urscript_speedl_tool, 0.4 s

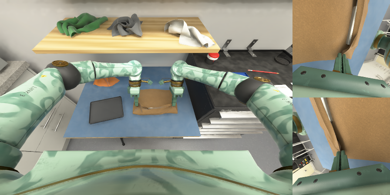R 170 533 288, 1 87 -50, -1 50 87, 2. L -60 533 288, 1 87 -50, -1 -50 -87, 2. Base. Head 0 58. Camera 1382, 0 85 53, 100 0 0

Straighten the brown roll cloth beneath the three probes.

speedl(in_tool([-0.008, 0.000, -0.010, 0.06, 0.00, 0.00]), a=5) # right
rq_move(255) # right
speedl(in_tool([-0.010, 0.001, -0.009, -0.06, -0.01, -0.01]), a=5) # left
rq_move(254) # left
set_base([0.000, 0.000, 0.000])
set_head([0.00, 0.00])
